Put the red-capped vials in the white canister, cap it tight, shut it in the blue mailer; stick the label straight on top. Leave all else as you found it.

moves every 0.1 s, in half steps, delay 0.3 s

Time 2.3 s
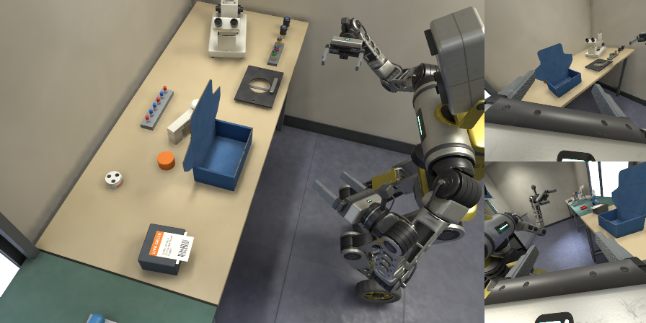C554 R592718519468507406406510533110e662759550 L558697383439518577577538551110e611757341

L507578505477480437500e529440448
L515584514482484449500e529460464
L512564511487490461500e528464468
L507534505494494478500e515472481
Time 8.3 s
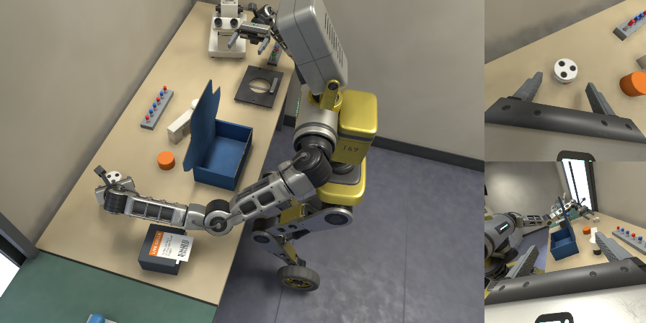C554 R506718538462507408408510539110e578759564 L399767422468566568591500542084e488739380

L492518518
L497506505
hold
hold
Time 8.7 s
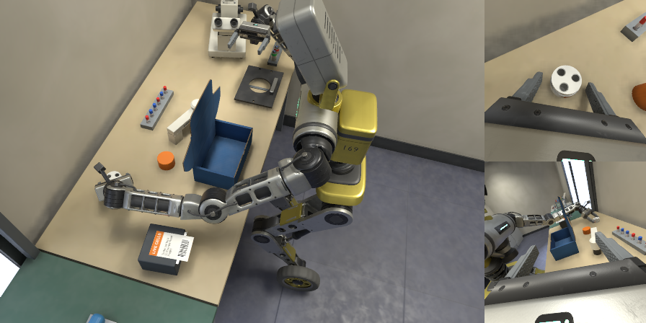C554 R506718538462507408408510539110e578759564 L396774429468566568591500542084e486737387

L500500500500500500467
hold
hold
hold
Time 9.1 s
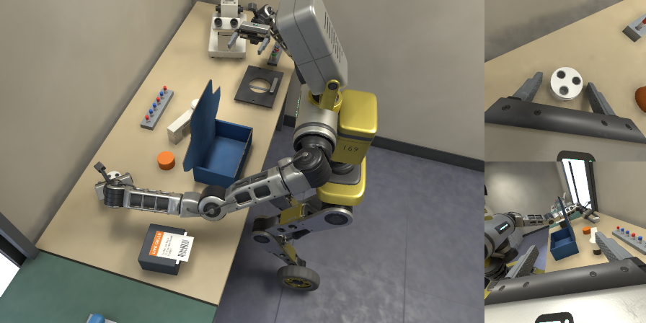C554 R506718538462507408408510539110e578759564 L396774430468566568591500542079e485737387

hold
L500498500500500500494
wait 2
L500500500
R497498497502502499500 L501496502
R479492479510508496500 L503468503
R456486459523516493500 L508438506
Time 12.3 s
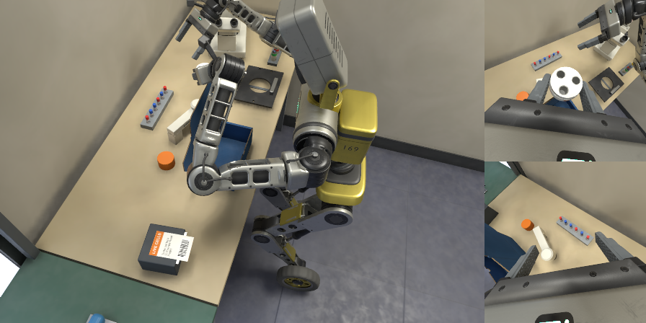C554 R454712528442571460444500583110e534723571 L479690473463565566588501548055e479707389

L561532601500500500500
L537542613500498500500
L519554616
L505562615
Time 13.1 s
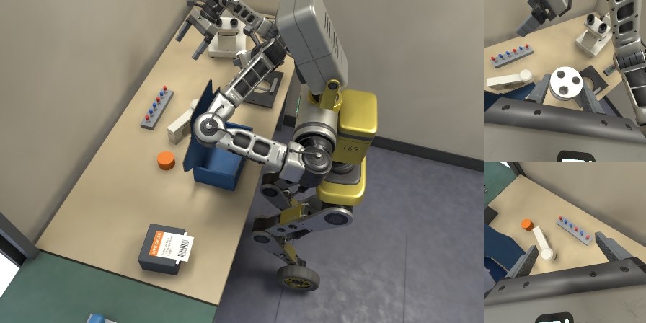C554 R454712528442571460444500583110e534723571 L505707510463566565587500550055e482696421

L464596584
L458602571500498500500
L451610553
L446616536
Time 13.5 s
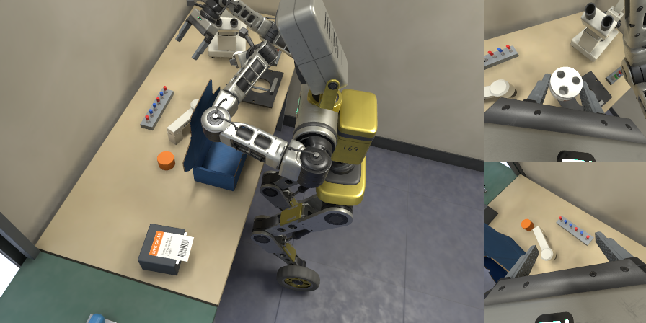C554 R454712528442571460444500583110e534723571 L500728534462566565587500550055e487707436

L446620518
L449620502
L461608494
L477586491500498500500
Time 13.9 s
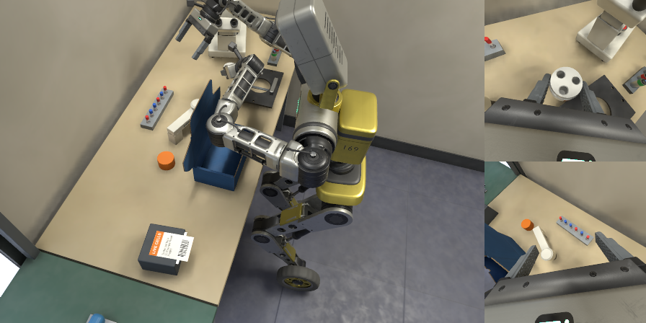C554 R454712528442571460444500583110e534723571 L490752543462566565586500551055e490719438

L488560492
L496540495
L499522498
hold
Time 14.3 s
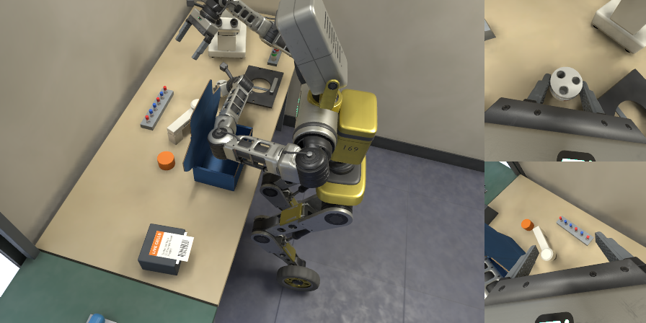C554 R454712528442571460444500583110e534723571 L484771542461566565586500551055e491730436

hold
L500500500500500500520
hold
hold
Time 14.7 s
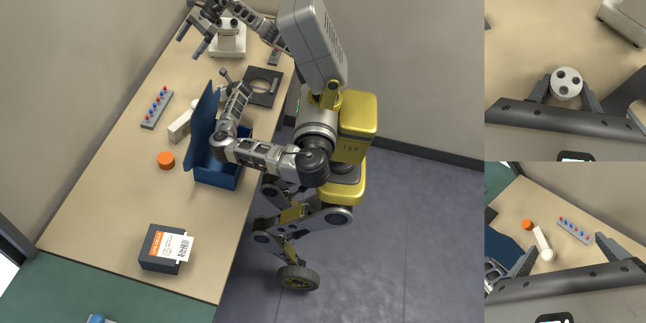C554 R454712528442571460444500583110e534723571 L484774542461566565586500551055e491731435

hold
hold
L505480493
L509454486
L519430479
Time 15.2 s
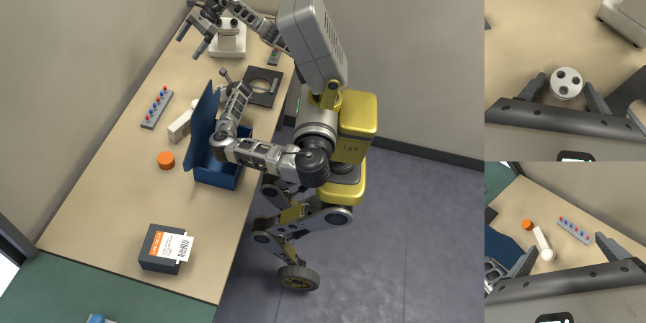C554 R454712528442571460444500583110e534723571 L484774542461566565586500551075e491731435

R500500500500500500484 L529418475e481456487
R490518495500508500500 L551416474500502500500e484454490
R475542487502520499474 L574420470
R462570477503532497500 L571424451500502500500
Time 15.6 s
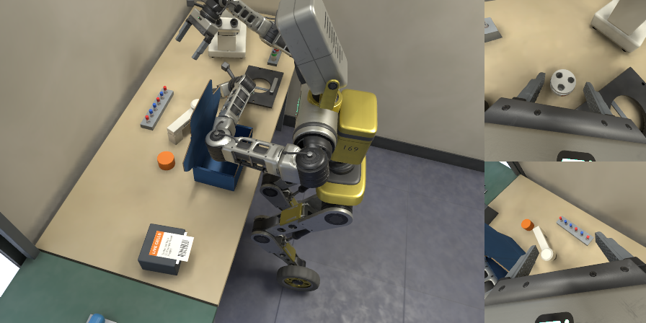C554 R454712528442571460444500583095e534723571 L488761537461565565586500551075e488725433

R454586471502542496473 L549428425
R449596465500546497500 L518432405499502498500
R449600465500546497480 L496434398
R448600471502546496500 L485422410500506500500
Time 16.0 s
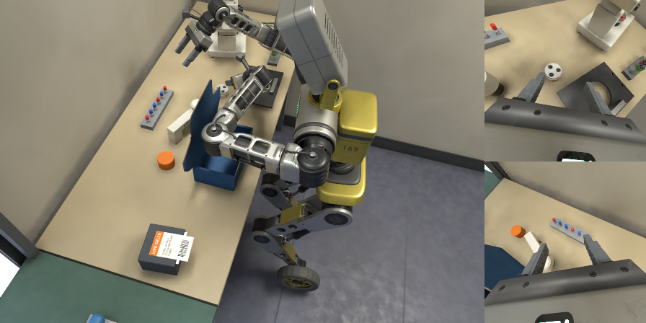C554 R446726524436572475464500593042e532729568 L502744526462565566587500550075e485717429

R448600479502548496500 L485406431500510500500
R452586491500542497500 L479394452499514498500
R460570500500534497500 L468386467497516500503
R474544504500520500500 L456386474497516500500
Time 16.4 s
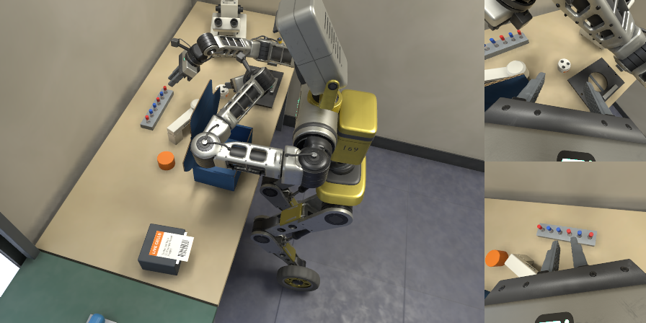C554 R434748518433574499498500600022e524737557 L500726507465565567589500546075e479710412

R491518502500508500500 L449390475499518498500
L440396470499518498500
L432406464500518500500
L421426452500516500500
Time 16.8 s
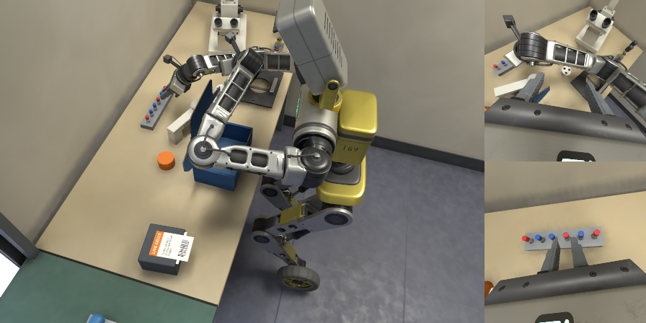C554 R429758518435575510515500599022e521740551 L491702500474567570594500534078e479699404

L413448443498516501503
L411478431498518501500
L412510423497518500500
L419538419497518500500
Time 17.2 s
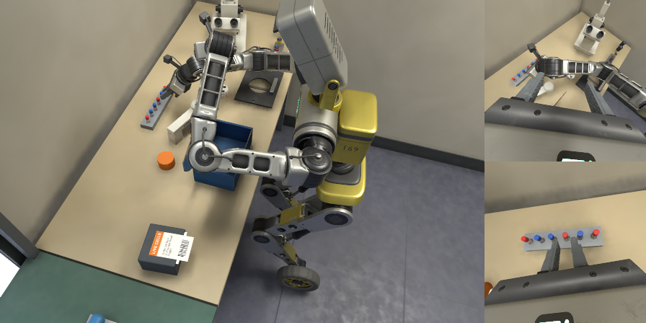C554 R429758518435575510515500599022e521740551 L477686492483567572597500523079e480696398

L429560421498518501500
L440576425498516501500
L447586427498516501503
L452592430498516501500
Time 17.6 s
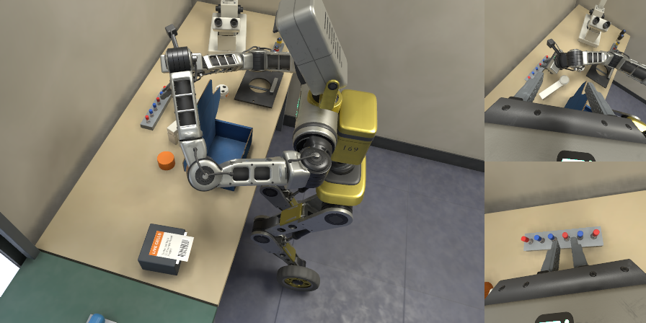C554 R429758518435575510515500599022e521740551 L456692473494568573600500508081e480704386

L458598433497518500500
L463602436497518500500
L467604441498518501500
L471608443498516501500
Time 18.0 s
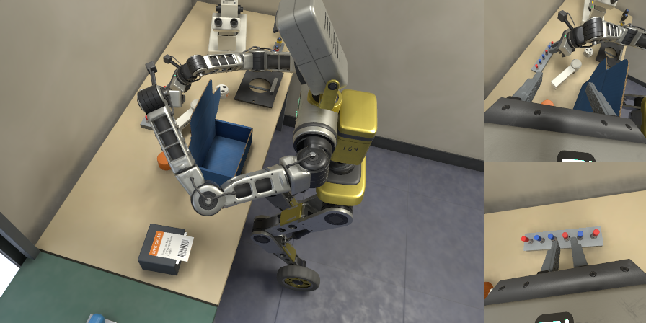C554 R429758518435575510515500599022e521740551 L445712458504569572600500495084e483717376

L474610446497516500500
L478614453497518500500
L482616460498518501500
L488608471498516501500
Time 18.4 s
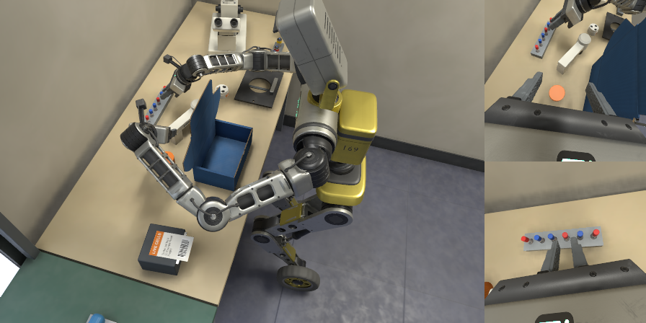C554 R429758518435575510515500599022e521740551 L439735445513570571598500482084e487726371

L494592484497512500500
L498558494497508500500
L499522498
hold
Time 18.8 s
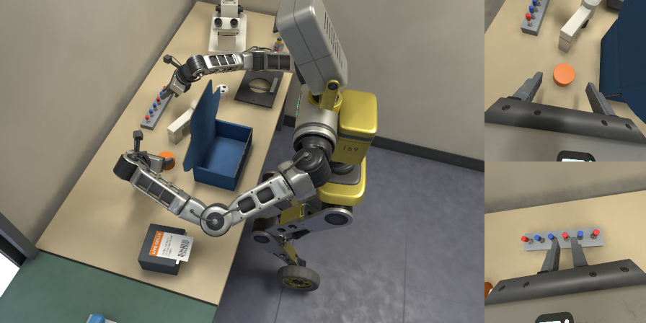C554 R429758518435575510515500599022e521740551 L436758439521570568596500471084e489733372

L500500500
hold
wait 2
R483518502
R467536505
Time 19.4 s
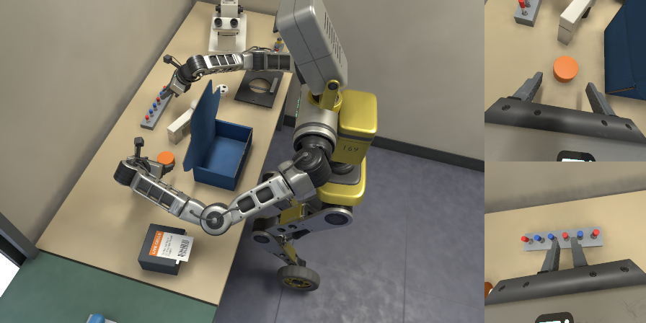C554 R429758518435575510515500599022e521740551 L436761439522571567595500469084e489734373

R464540505
R471534504
R483520502
hold
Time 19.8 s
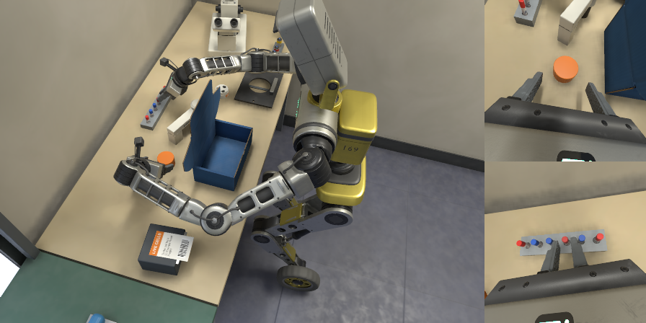C554 R424763519435575510515500599022e520741550 L436761439522571567595500469084e489734373

hold
R501498502500500500488
hold
R500500500
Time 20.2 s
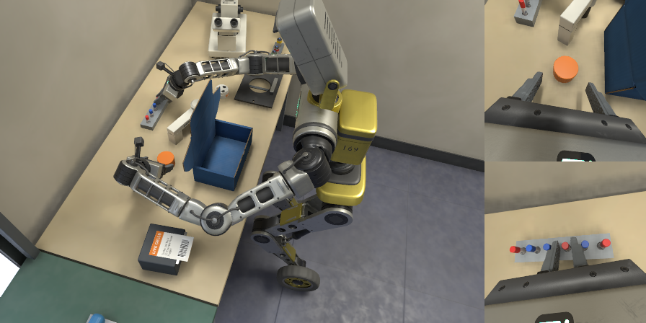C554 R421766519435575510515500599022e519742547 L436761439522571567595500469084e489734373

R500500500500500500497
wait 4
R500472500
R503444497500498500500
R522422486500490500500
R548422482500482500500
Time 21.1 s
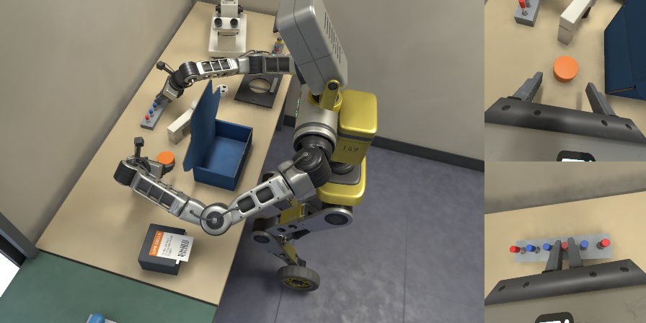C554 R421766519435575510515500599012e518741548 L436761439522571567595500469084e489734373

R579446500500478500500
R605480526500476500500
R611506552500476500500
R604516571500476500500
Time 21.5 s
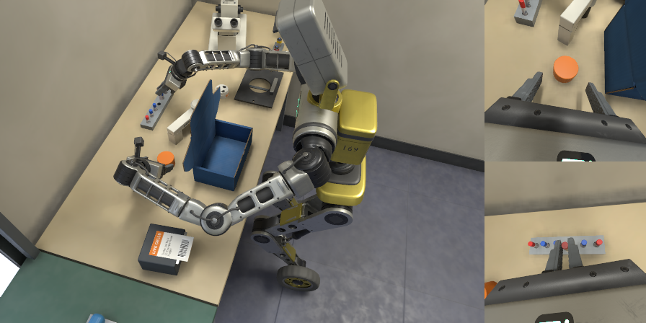C554 R426752517434575505508500600012e519737551 L436761439522571567595500469084e489734373

R598518582499474498500
R593516589499474498500
R591514593499476498500
R590510591502476499500
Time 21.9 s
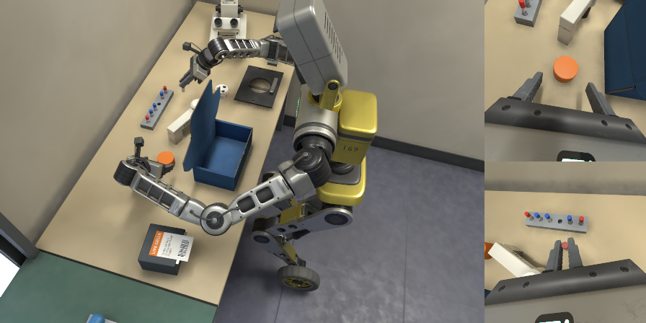C554 R452751529434575492488500599012e547736573 L436761439522571567595500469084e489734373

R580504576502478499500
R564500558500484500500
R535500534500492500500
R512500511
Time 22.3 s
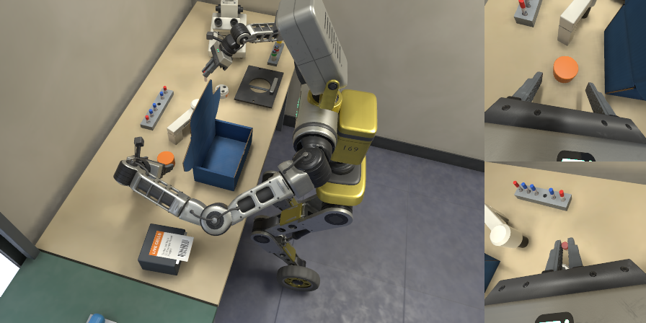C554 R472753548437575480470500595012e577718583 L436761439522571567595500469084e489734373

R501502502
hold
hold
hold
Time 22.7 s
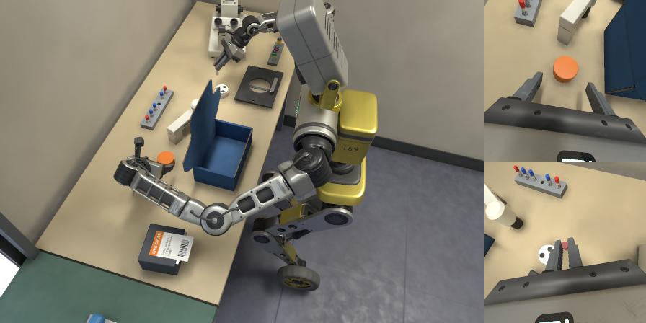C554 R478753553438575477464500593012e583709583 L436761439522571567595500469084e489734373

hold
R503500476
R506500452
R505500442
R505504445
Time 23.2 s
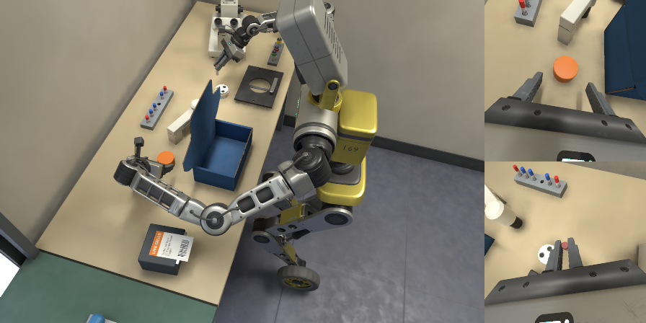C554 R479753552438575477465500594012e582710583 L436761439522571567595500469084e489734373

R503518463
R501532483
R502532493
R502524499500498500500
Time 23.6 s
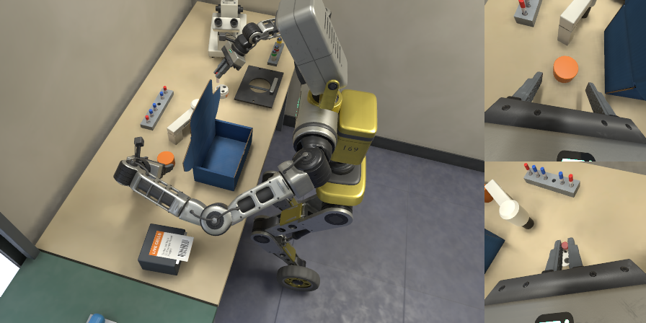C554 R480755541438575477465499594012e579715583 L436761439522571567595500469084e489734373

R501522502
R501528502
R500530500
R500528500
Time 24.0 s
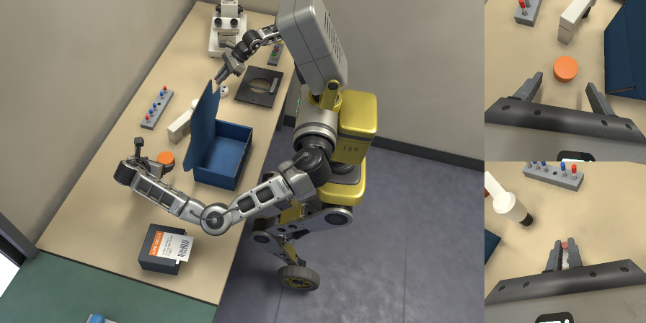C554 R480761540438575476464500593012e579717583 L436761439522571567595500469084e489734373

R498516501
hold
hold
hold
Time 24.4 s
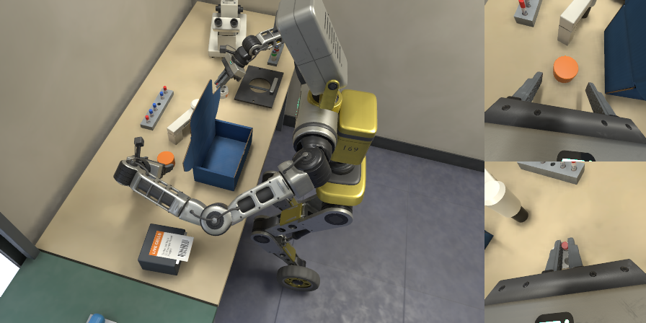C554 R480766540438575476464500593012e579718583 L436761439522571567595500469084e489734373

R500500500500500500506
hold
hold
hold
R507486502
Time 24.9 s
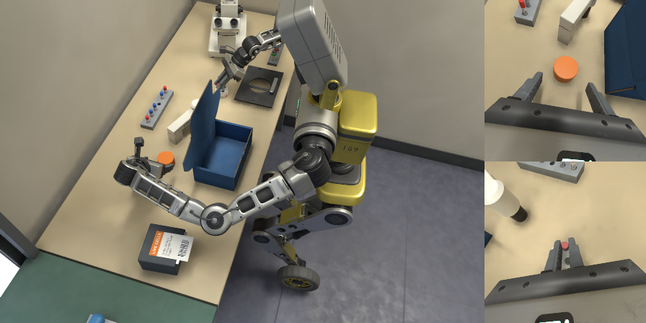C554 R480766540438575476464500593018e579718583 L436761439522571567595500469084e489734373

R519464507
R513442512498504501500
R489426515497510503500
R452432515498516504503
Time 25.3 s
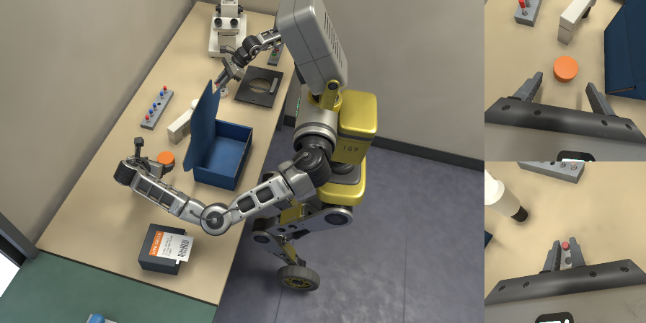C554 R481764541438575476464500593018e581714583 L436761439522571567595500469084e489734373

R414454508500518506500e414600490
R388476499498520507500
R376488488498522507500
R377502477498522507500
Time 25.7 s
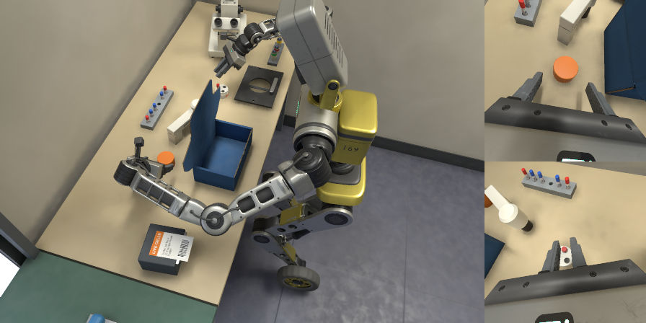C554 R475750544435573481472500596021e573722583 L436761439522571567595500469084e489734373

R383522463501522507500
R399542460501522507500
R423552469501518507500
R452548481500514506500
